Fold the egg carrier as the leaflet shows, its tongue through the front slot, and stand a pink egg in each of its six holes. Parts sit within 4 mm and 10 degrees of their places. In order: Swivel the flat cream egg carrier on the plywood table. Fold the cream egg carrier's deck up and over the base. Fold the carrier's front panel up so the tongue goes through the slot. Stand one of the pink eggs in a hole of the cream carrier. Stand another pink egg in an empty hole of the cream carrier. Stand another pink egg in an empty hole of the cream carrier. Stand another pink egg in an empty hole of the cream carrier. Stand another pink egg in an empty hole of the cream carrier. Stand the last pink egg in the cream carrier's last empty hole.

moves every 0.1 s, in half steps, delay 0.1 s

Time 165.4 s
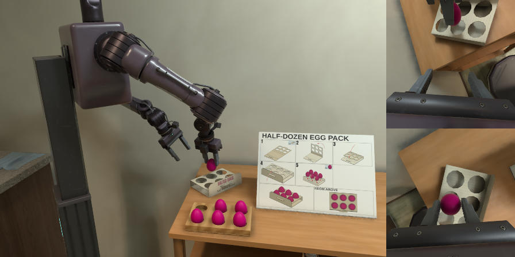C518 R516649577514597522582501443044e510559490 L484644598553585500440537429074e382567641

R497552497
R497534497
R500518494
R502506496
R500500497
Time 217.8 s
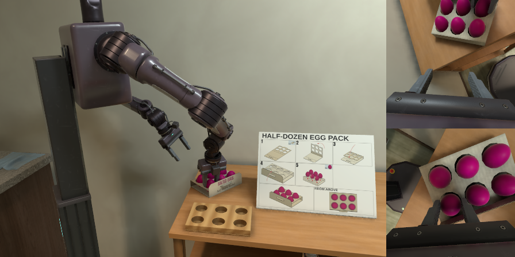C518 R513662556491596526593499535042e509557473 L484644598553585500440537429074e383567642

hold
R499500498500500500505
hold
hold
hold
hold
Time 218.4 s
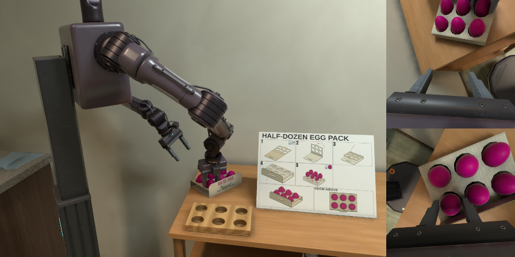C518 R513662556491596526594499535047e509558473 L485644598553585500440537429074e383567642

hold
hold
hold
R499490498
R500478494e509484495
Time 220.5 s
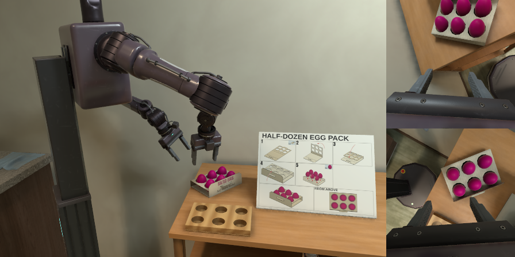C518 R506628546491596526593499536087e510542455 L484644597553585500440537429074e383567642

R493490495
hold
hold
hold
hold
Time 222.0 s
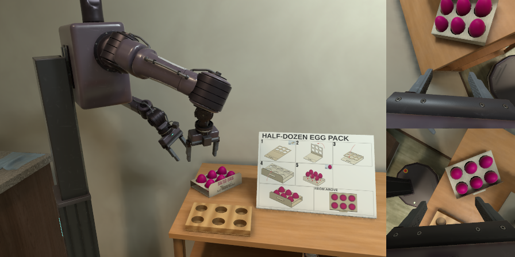C518 R505626545491596526593499536100e510541455 L484644598553585500440537429074e383567642

done
